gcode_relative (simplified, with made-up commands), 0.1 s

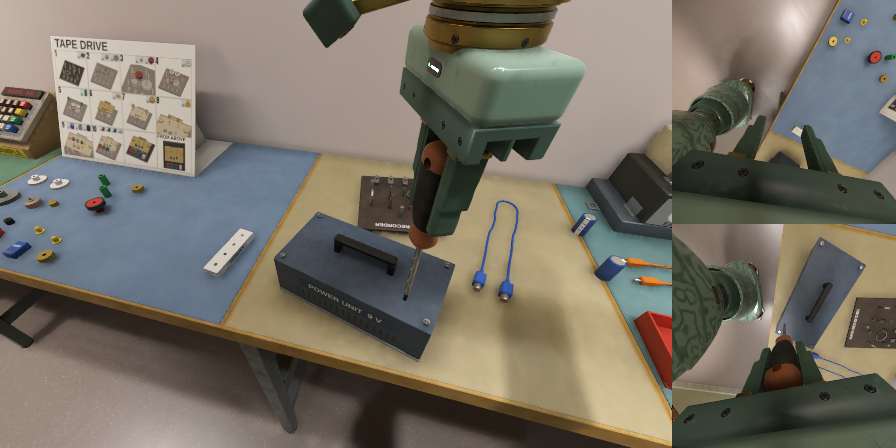R 393 -82 1100, -1 0 -100, 99 15 -1, 33. L 439 360 1124, 0 0 -100, 100 0 0, 50. Base. Head 0 43. Camera 204 0 1255, 73 0 -68, 0 -100 0

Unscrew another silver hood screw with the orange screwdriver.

T1 G91 G1 X8.7 Y15.0 Z0.3 A0.4 B0.1 C-10.0 S0.3
